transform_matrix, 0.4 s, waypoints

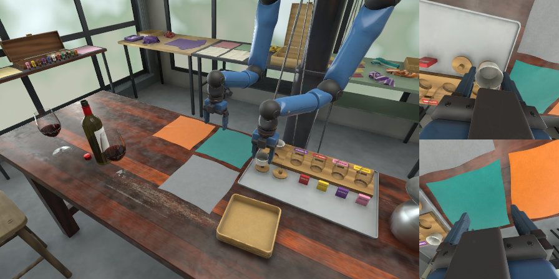R 451 -250 125, 0 0 -100, 0 -100 0, 94. L 505 26 88, 1 0 -100, 10 -99 0, 59. Base. Camera 1229 299 724, -65 -49 -59, -59 80 -1
right matrix: 1.000 0.000 -0.001 0.451 0.000 -1.000 0.000 -0.250 -0.001 0.000 -1.000 0.125; gripper: 0.094
left matrix: 0.995 0.104 0.005 0.505 0.104 -0.995 0.001 0.026 0.005 0.000 -1.000 0.088; gripper: 0.059
base: 0.000 0.000 0.000

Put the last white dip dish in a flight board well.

right matrix: 1.000 0.000 0.000 0.450 0.000 -1.000 0.000 -0.250 0.000 0.000 -1.000 0.125
left matrix: 0.994 0.105 0.000 0.427 0.105 -0.994 0.002 0.029 0.000 -0.002 -1.000 0.086; gripper: 0.054
